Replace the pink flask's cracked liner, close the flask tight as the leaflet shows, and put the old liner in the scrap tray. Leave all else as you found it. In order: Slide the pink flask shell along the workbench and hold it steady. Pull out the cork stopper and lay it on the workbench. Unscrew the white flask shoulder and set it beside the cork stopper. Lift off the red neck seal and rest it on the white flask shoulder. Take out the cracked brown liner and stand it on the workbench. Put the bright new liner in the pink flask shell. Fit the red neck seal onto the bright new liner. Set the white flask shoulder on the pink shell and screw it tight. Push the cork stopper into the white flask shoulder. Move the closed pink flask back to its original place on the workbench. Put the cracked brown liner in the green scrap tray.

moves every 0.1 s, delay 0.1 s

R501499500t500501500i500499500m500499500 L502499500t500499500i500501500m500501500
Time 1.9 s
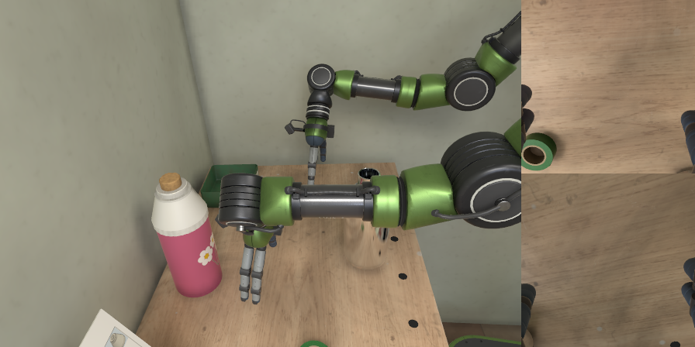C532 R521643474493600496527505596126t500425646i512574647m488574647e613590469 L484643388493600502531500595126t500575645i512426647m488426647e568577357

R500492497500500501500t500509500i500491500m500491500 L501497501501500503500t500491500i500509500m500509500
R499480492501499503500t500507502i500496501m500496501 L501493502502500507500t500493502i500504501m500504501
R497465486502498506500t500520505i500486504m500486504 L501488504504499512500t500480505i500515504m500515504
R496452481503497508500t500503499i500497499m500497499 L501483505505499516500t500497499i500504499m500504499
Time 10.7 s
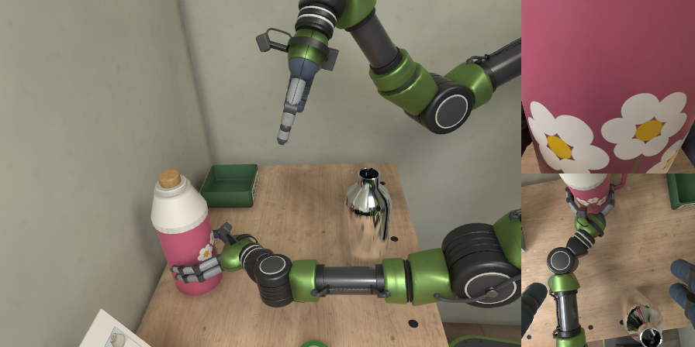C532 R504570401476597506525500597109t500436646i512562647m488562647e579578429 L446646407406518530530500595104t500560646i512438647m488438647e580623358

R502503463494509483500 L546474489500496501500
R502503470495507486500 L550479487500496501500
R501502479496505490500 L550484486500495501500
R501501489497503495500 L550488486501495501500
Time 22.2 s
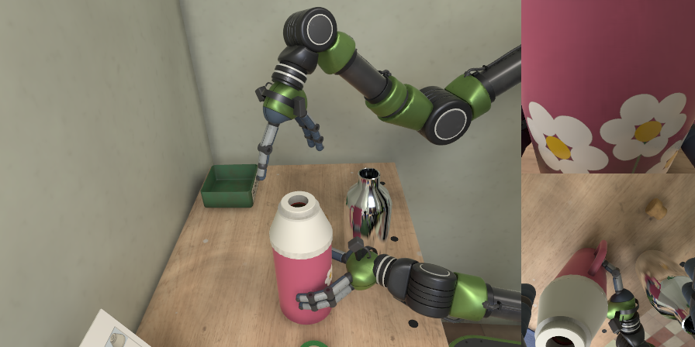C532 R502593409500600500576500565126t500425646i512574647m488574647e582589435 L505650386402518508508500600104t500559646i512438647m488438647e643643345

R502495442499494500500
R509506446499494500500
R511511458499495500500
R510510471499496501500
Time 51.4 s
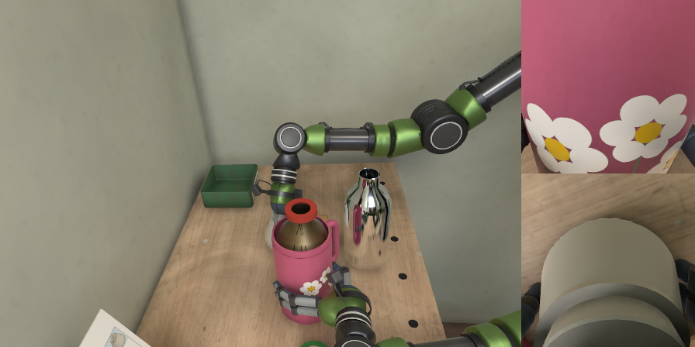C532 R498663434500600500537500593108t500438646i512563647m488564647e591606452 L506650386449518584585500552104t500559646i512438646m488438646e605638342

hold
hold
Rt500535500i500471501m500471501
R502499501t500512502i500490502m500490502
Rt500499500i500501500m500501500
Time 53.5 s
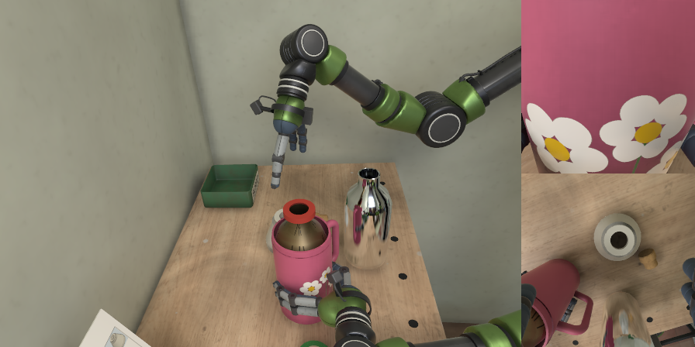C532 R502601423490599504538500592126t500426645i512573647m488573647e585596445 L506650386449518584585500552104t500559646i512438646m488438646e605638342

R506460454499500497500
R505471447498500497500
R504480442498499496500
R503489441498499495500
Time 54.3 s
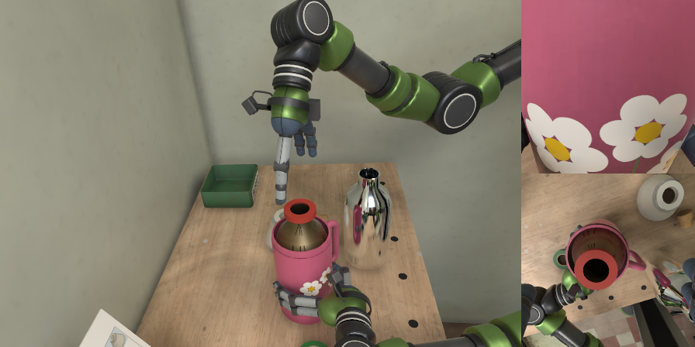C532 R504588388500600501537499593126t500426645i512573647m488573647e581579426 L506650386449518584585500552104t500559646i512438646m488438646e605638342

hold
R501499499
hold
hold
R502507501t500504500i500496500m500496500
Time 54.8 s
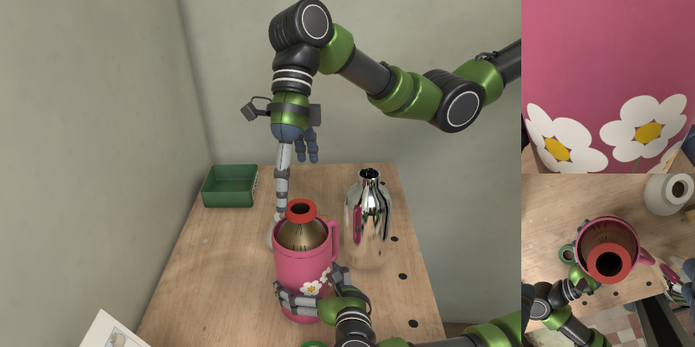C532 R504589386500600500537500593126t500426645i512573647m488573647e581578425 L506650386449518584585500552104t500559646i512438646m488438646e605638342

R503515501t500512500i500489500m500488500
R504525501499500500500t500512500i500489500
R504529501t500511499i500490499m500489499
R503528501t500511500i500490500m500489500
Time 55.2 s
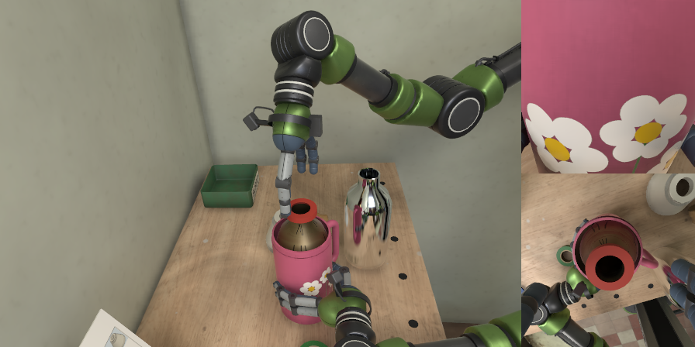C532 R505596386500600500537500593105t500439646i512560647m488561647e583584426 L506650386449518584585500552104t500559646i512438646m488438646e605638342

R502523501t500512500i500489500m500489500
R501518501t500512500i500489500m500488500
R502515501t500512500i500489500m500488500
Rt500512500i500489500m500488500
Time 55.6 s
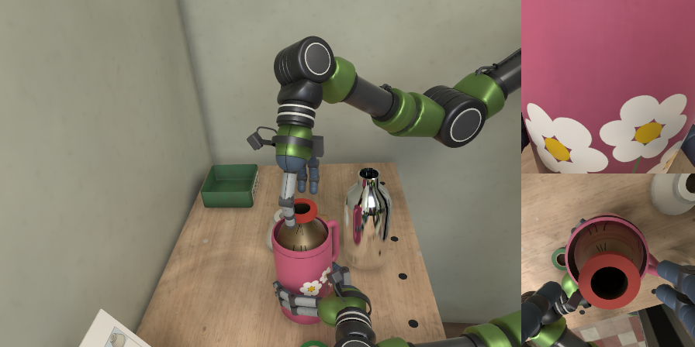C532 R505604386500600500537500593077t500453646i512547647m488546647e584588427 L506650386449518584585500552104t500559646i512438646m488438646e605638342

R502503501t500512500i500488500m500488500
Rt500505500i500490500m500495500
Rt500505500i500495500m500495500
Rm500498500
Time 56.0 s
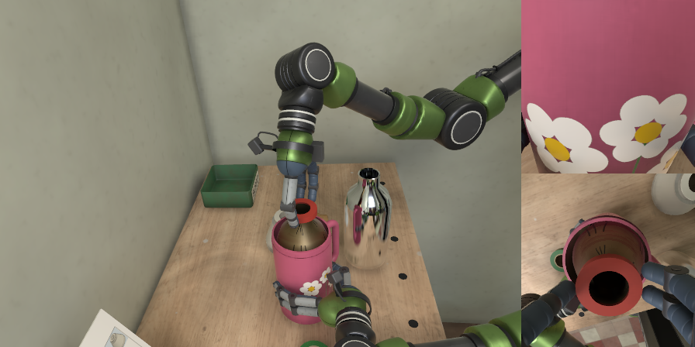C532 R505605386500600499537500593057t500463646i512536647m488537647e585589427 L506650386449518584585500552104t500559646i512438646m488438646e605638342

R501498501t500502500i500498500m500497500
R501491501t500506499i500494499m500496499
R501482502t500511498i500491499m500492499
R500473509500500501500t500512497i500491498
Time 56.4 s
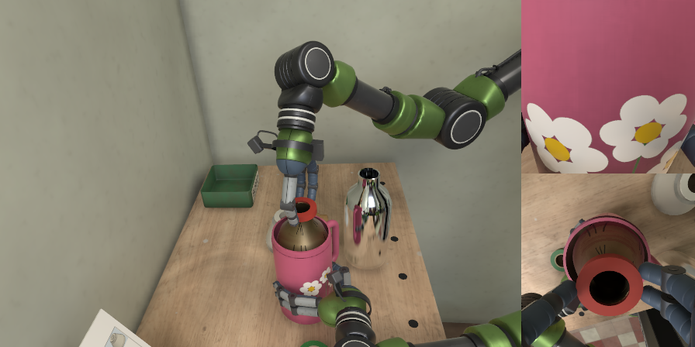C532 R505602386500600500537500593051t500466645i512534647m488534646e584588427 L506650386449518584585500552104t500559646i512438646m488438646e605638342

R497470520500499501500t500509498i500492499m500493499
R494475537t500505499i500494499m500495499
R491485551t500501501i500496500m500497500
R491501559t500500501i500498500m500499500
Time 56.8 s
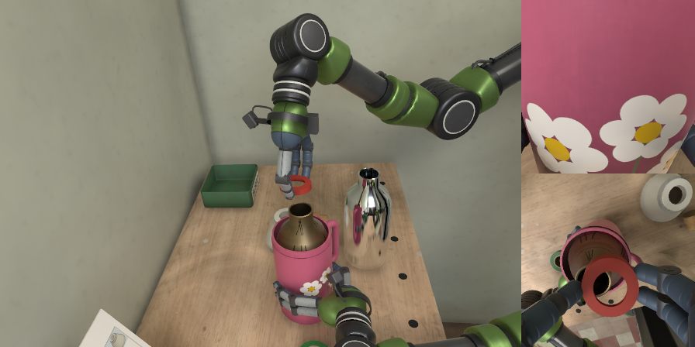C532 R503594397499600500536501593044t500470645i512530646m488531646e581584432 L506650386449518584585500552104t500559646i512438646m488438646e605638342

R491515559t500499500i500499500m500501500
R493529555t500502500i500498500m500499500
R494538549t500502500i500499500
R496546543t500502500
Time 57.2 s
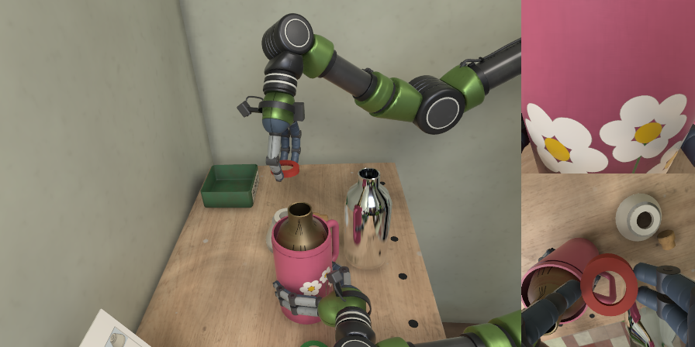C532 R499602416500600499536501593045t500469645i512531647m488531646e581589443 L505650386449518584585500552104t500559646i512438646m488438646e605638342

R497551538t500501500m500499500
R498554533
R499557529501500500500
R500558524
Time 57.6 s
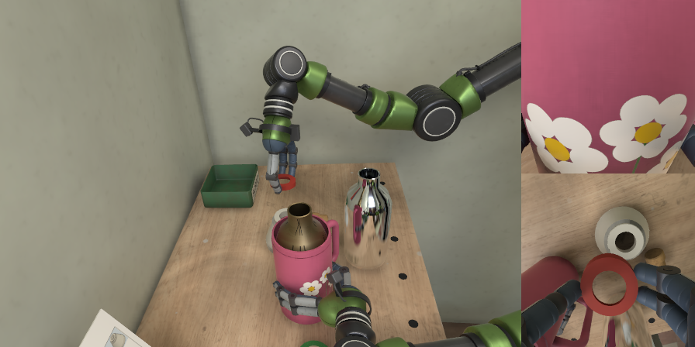C532 R498621428500600500536500593045t500469645i512531647m488531646e585597449 L506650386449518584585500552104t500559646i512438646m488438646e605638342

R501558519
R501551512t500501500
R501541507
R501528503500501501500
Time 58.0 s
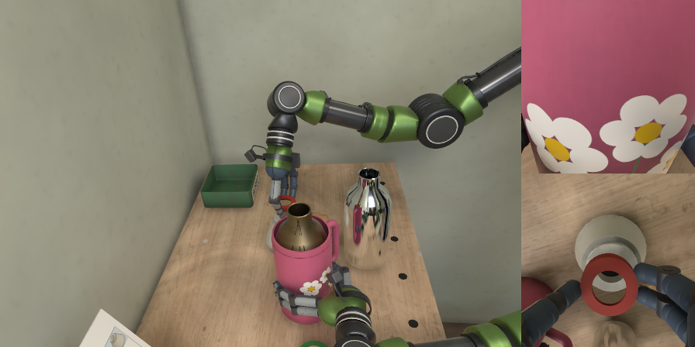C532 R498640434500600500536500593046t500468646i512531647m488531646e589603452 L506650386449518584585500552104t500559646i512438646m488438646e605638342

R502518501
R502509500i500499500
R502503500500500500500
hold
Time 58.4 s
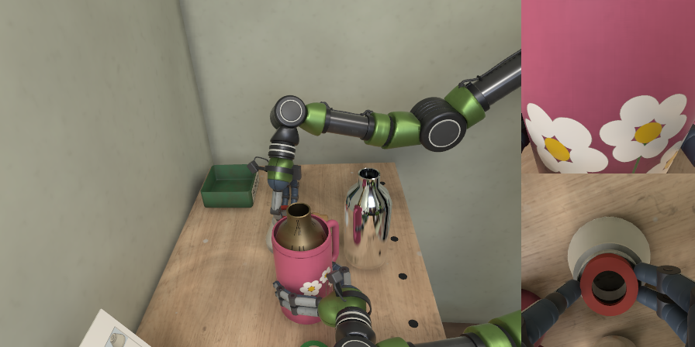C532 R498645434499600500537500593046t500468646i512531647m488531646e590605452 L506650386449518584585500552104t500559646i512438646m488438646e605638342

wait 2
Rt500501500i500499500m500499500
Rt500501500i500499500m500499500
Rt500498500i500502500m500502500
R501498501t500497500i500503500m500503500
R501489501t500496500i500505500m500505500
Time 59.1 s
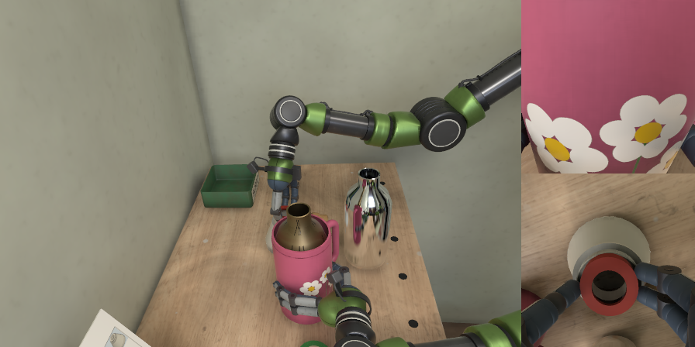C532 R498645434500600500537500593049t500466646i512532647m488533646e590605452 L506650386449518584585500552104t500559646i512438646m488438646e605638342

R502478501t500492500i500508500m500508500
R503469500501497503500t500485500i500515500m500515500
R504466500502494506500t500478500i500521500m500522500
R506460499503490511500t500477500i500523500m500523500
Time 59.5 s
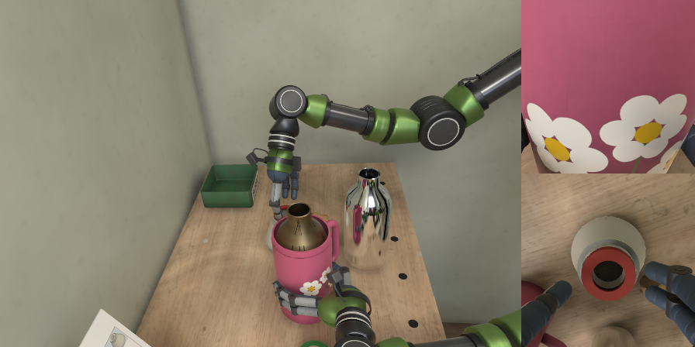C532 R498636434496600501534500594079t500452646i512547647m488547647e589604452 L505650386449518584585500552104t500559646i512438646m488438646e605638342

R509454498504487514500
R512449496504485515500
R513448494504485516500i500503499
R515449490503485516500
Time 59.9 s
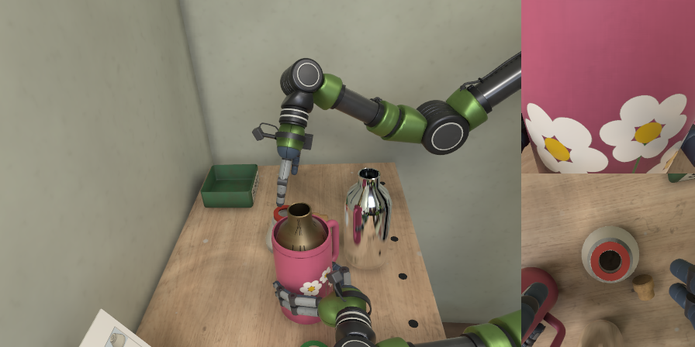C532 R501619432478598504518500598109t500436646i512563647m488563647e592607451 L506650386449518584585500552104t500559646i512438646m488438646e605638342

R516450486502485516500
R518451480501484516500
R520455475500484515500
R522461467499484515500
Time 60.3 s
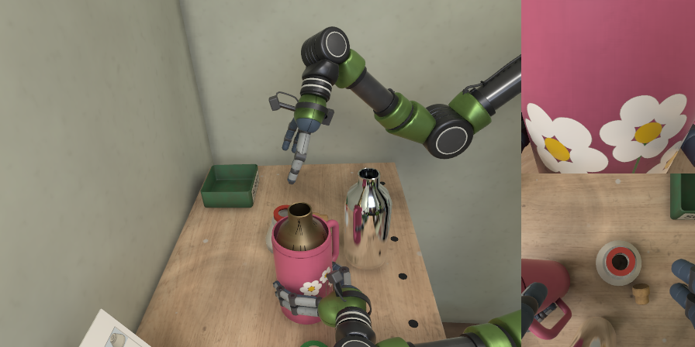C532 R506602426459591499499500600110t500436646i512563646m488563647e593609448 L506650386449518584585500552104t500559646i512438646m488438646e605638342

R523468461499484515500
R523478454498484515500
R523486450497484515500
R522494448496484514500
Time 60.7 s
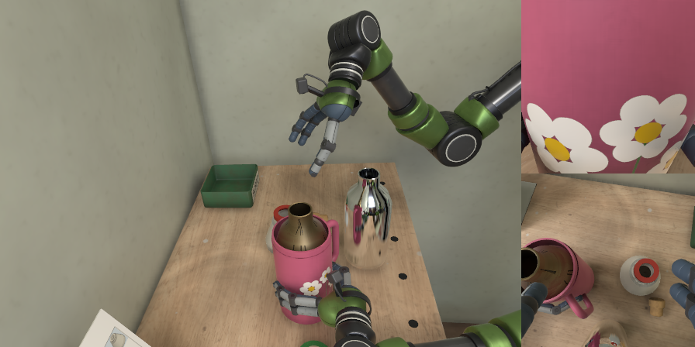C532 R513592410444582488479500598110t500436646i512563646m488563647e597612443 L506650386449518584585500552104t500559646i512438646m488438646e605638342

R521500450496484513500
R517502459496487511500
R513503470497491508500
R507501484498495504500
